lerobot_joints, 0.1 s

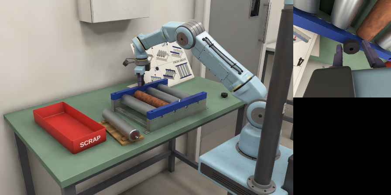R joints -17 47 -19 67 -9 80 118, 688 78 111, 0 -1 -100, -61 79 -1, 45. Torso joints 479. Base. Camera -399 951 589, 71 -59 -38, -64 -77 -1
{"j1.pos": -16.8, "j2.pos": 47.3, "j3.pos": -18.9, "j4.pos": 66.8, "j5.pos": -8.8, "j6.pos": 80.4, "j7.pos": 117.7, "grip.pos": 62, "t1.pos": 478.8, "forward.pos": 0.0, "left.pos": 0.0, "turn_left.pos": 0.0}

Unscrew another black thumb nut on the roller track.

{"j1.pos": -20.5, "j2.pos": 47.1, "j3.pos": -26.0, "j4.pos": 69.3, "j5.pos": -3.4, "j6.pos": 80.5, "j7.pos": 139.4, "grip.pos": 62, "t1.pos": 478.8, "forward.pos": 0.0, "left.pos": 0.2, "turn_left.pos": 0.0}
